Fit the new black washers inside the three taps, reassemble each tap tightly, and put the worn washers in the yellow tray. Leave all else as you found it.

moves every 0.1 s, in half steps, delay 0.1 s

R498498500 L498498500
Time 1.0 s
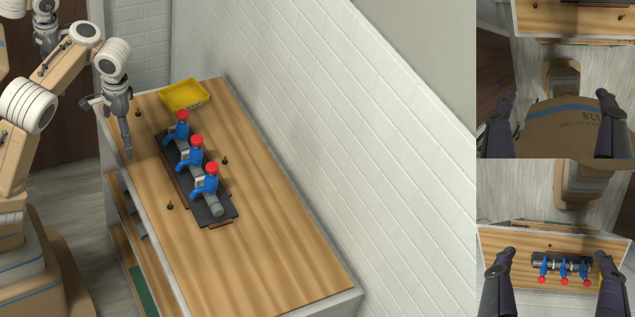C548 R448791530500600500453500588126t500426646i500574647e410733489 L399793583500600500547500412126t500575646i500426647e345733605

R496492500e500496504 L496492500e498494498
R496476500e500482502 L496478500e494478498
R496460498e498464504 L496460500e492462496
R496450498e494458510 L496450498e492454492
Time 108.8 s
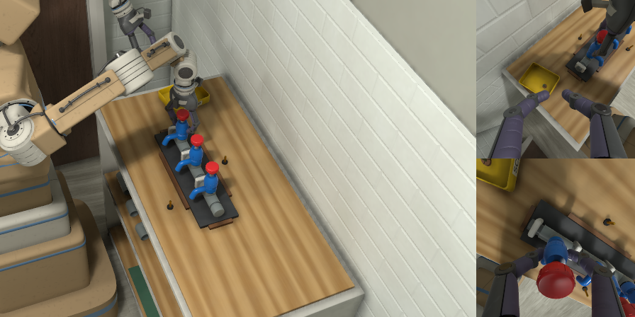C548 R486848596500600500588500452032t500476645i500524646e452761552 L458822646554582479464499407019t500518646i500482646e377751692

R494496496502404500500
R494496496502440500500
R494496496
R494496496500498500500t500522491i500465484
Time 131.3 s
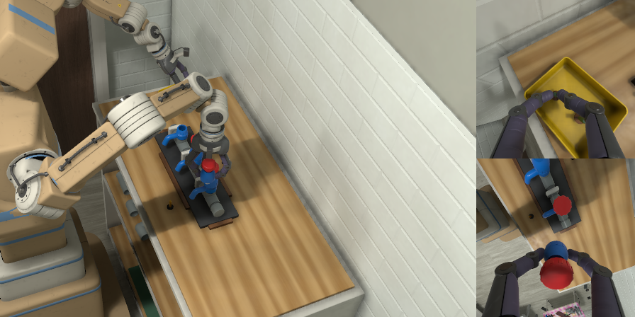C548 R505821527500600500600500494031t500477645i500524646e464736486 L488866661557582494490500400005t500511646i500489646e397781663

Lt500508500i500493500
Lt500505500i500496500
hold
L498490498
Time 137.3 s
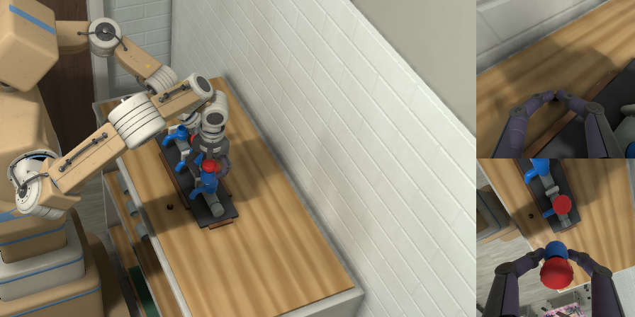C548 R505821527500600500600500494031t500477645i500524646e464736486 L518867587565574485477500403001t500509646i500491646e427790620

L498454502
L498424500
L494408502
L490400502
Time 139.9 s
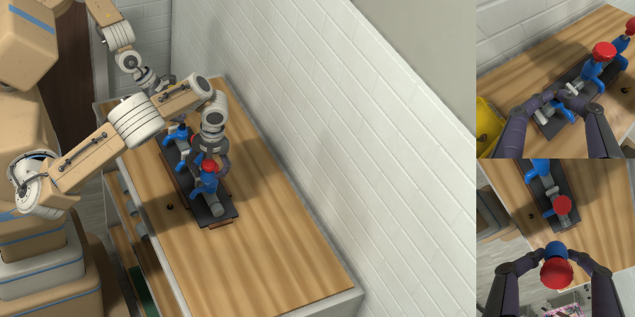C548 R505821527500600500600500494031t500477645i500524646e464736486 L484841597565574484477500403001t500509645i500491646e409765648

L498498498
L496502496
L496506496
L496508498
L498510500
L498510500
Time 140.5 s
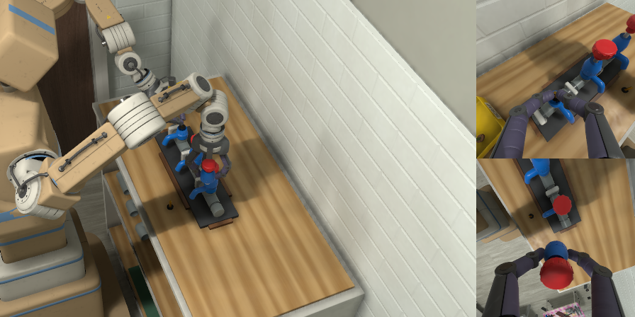C548 R505821527500600500600500494031t500477645i500524646e464736486 L484842597565574484477500403001t500509645i500491646e409766648

Rt500537480i500448464 L498508498
L498508498
L498508500
L498510500
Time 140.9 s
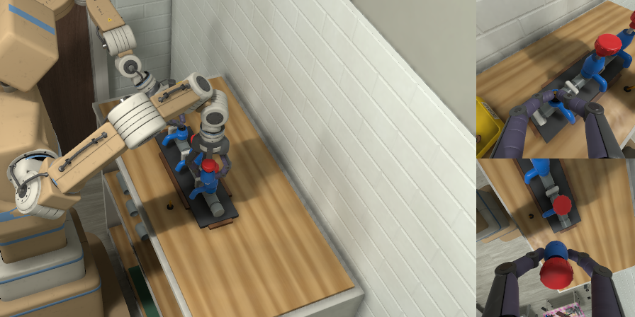C548 R505821527500600500600500494031t500476645i500524646e464736486 L484845597565574484477500403001t500509645i500491646e410768648

L498510500
L498508498
L496508498
L498496500
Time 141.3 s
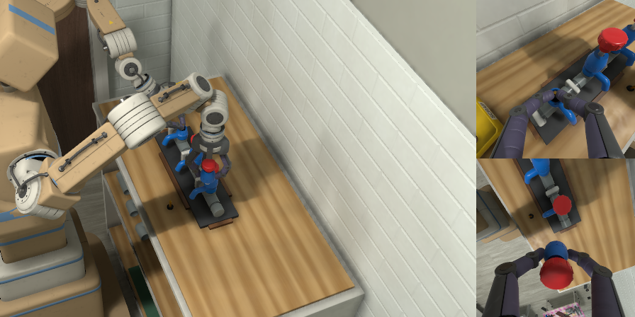C548 R505821527500600500600500494031t500476645i500524646e464736486 L484847597565574484477500403001t500508645i500491646e411769648

hold
hold
L496498498
hold
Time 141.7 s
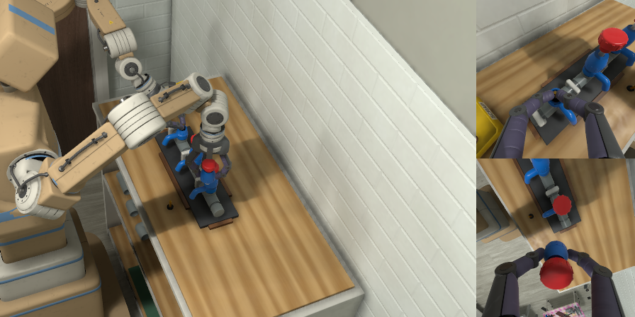C548 R505821527500600500600500494031t500476645i500524646e464736486 L485847597565574484477500403001t500508645i500491646e410769648

hold
Li500509497
Lt500498499i500503499
Lt500501500i500499500
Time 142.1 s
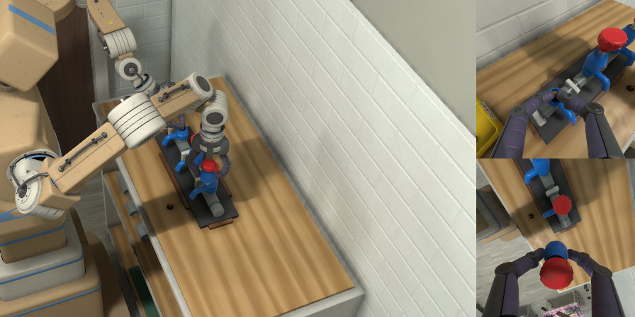C548 R505821527500600500600500494031t500476645i500524646e464736486 L484847597565574484477500403001t500508645i500491646e410769649

Lt500503500i500497500
Lt500505500i500495500
Lt500508500i500493500
hold
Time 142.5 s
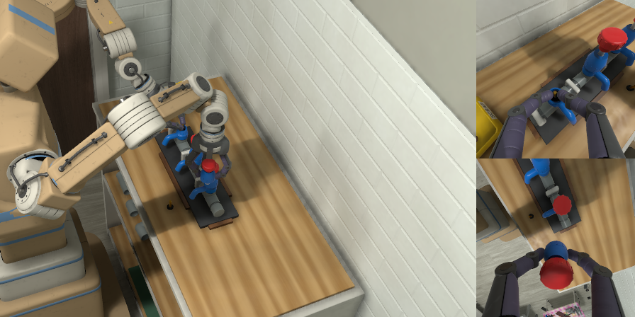C548 R505821527500600500600500494031t500476645i500524646e464736486 L484847597565574484477500403007t500512645i500488646e410769649

hold
L498496498
R496496510 L498486498
R494492526500498500500 L498472500
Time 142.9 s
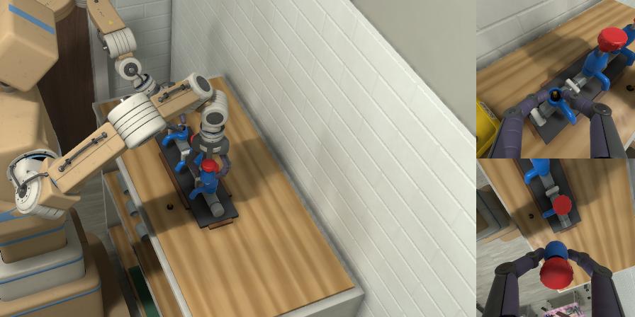C548 R505821527500600500600500494031t500476645i500524646e464736486 L484847597565574484477500403019t500518646i500482646e410769648

R493488554500494500500 L494452504500502504500
R491488576500492498500 L490436512502506508500
R491490590500490498500 L482424522502512510500
R491490592500490500500 L474420530504516514500
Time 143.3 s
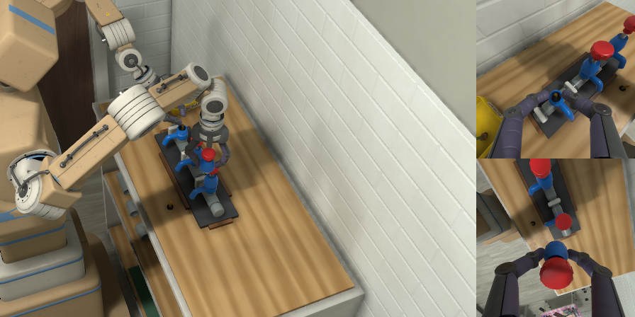C548 R504819538500600500600500498031t500476645i500524646e463737495 L483838598563576484475500403019t500518646i500482646e408763649

R491498578500492500500 L470430530504514512500
R491504560 L474444526504510510500
R494510536502498498500 L480464520502506506500
R496512516 L488482512
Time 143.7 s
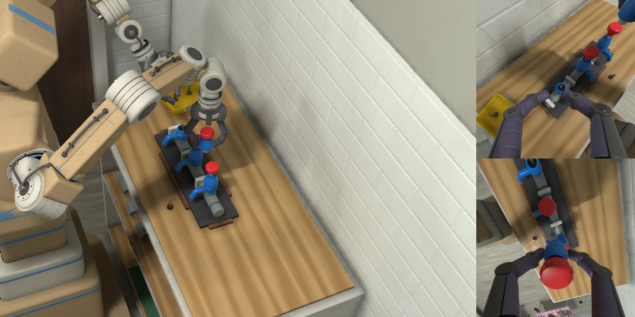C548 R503819555500600499600500503031t500476645i500524646e459743511 L478824604555581480466500406019t500518646i500482646e399754652

R498508504 L494492504
hold
hold
L498498498
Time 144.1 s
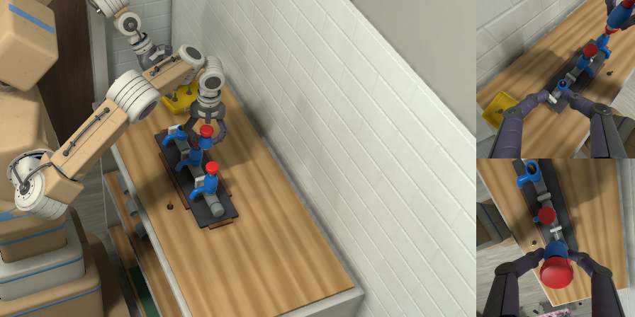C548 R503821557501600500600499504031t500476645i500524646e460744512 L477822606554582479465500406019t500518646i500482646e397754654

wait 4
R498498496
hold
hold
hold
B500507500
B500520500
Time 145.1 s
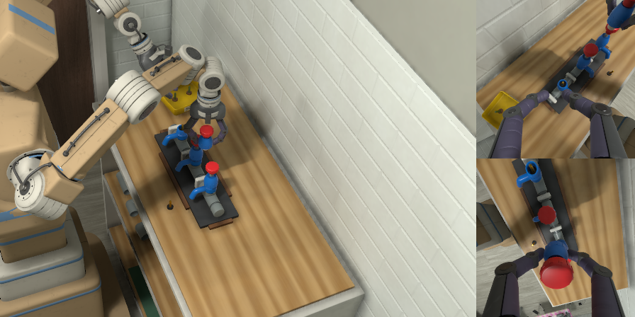C548 R503821557501600500600499504031t500476645i500524646e460744512 L476822606554582479465500406019t500518646i500482646e397754654

R496496502 B500535500
B500547500
B500554500
B500557500
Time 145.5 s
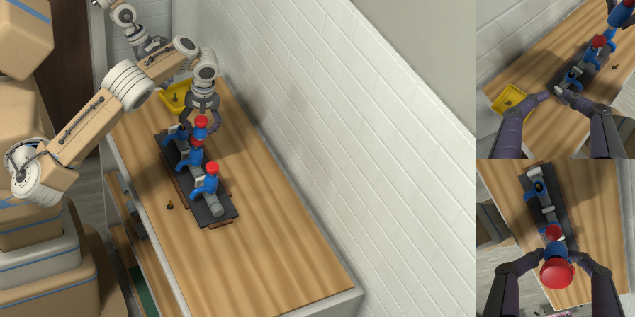C548 R498821569501600500600499504031t500476645i500524646e454744525 L471822618554582480465500406019t500518646i500482646e391754666

B500555500
B500551500
B500540500
B500526501
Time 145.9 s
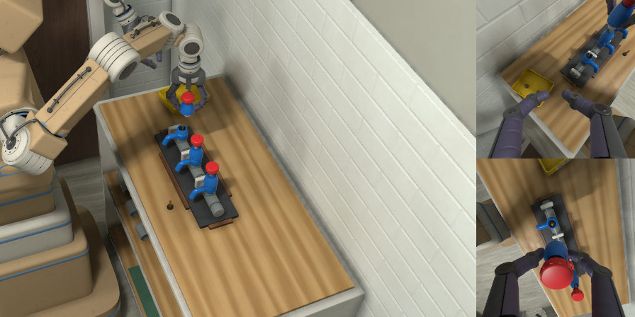C548 R488821591501600500600499504031t500476645i500524646e445744546 L461822640554582479465499406019t500518646i500482646e382754687

hold
hold
hold
hold
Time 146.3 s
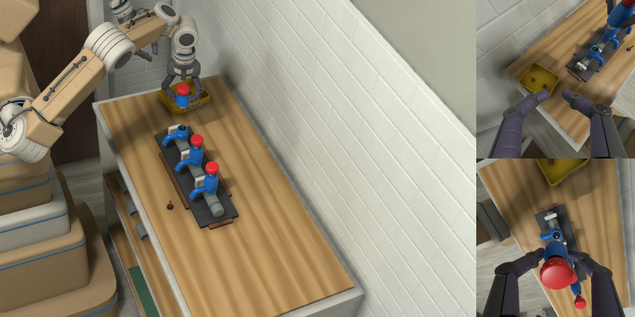C548 R485821597501600500600499504031t500476645i500524646e442744551 L459822645554582479465500406019t500518646i500482646e379753692

hold
hold
hold
R498500496
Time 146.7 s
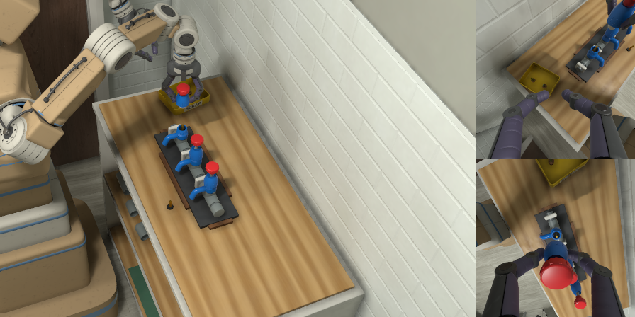C548 R485821597501600500600499504031t500476645i500524646e442744552 L459822646554582479465500406019t500518646i500482646e379754693

R498508496
R498520496500496502500
R500540494500494502500
R500556494500492500500
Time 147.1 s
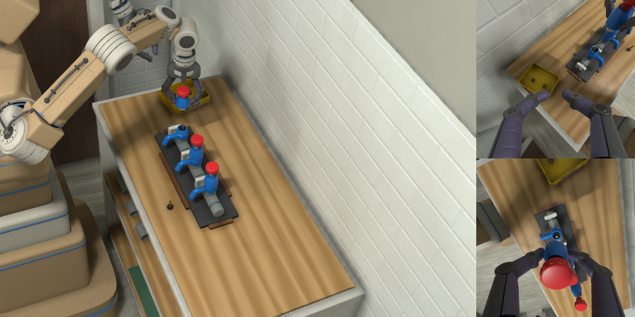C548 R485823597500600500600500505031t500476645i500524646e443745552 L459822645554582479465500406019t500518646i500482646e379754693

R500556494500492500500
R498544494502492500500
R498530494
R498518496
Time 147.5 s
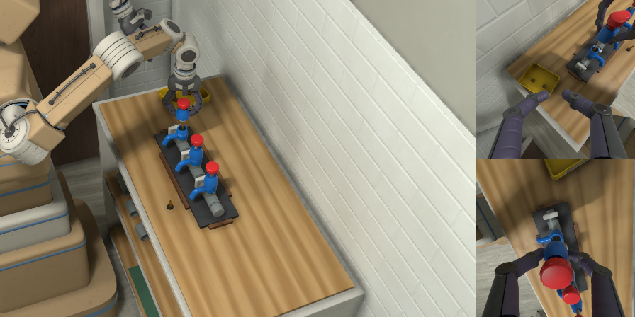C548 R486835596500600500599500511031t500477645i500524646e447750551 L459822645554582479465500406019t500518646i500482646e379754693

R498508498
hold
hold
hold
